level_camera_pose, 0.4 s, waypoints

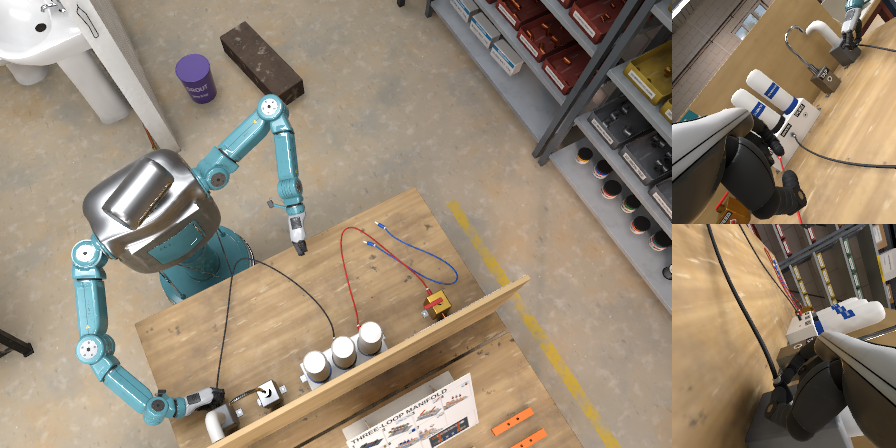R -461 1850 101, 41 89 -19, 81 -26 53, 1, tips 20 35 106, 19 58 108, 7 44 63. L -175 1718 607, 18 93 -32, -12 34 93, 14, tips 18 -27 106, 17 -67 108, 6 -43 74. Base. Camera 1897, -3 93 38, 100 3 0
R385962275541589481581474553001t500500500i500500500m500500500 L456929402518593468488534593014t500500500i500500500m500500500 B500500500

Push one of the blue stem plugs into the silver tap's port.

R386962272542588479580474554000t500517490i502485490m500501499 L456930402t500500501i500501500m500500499
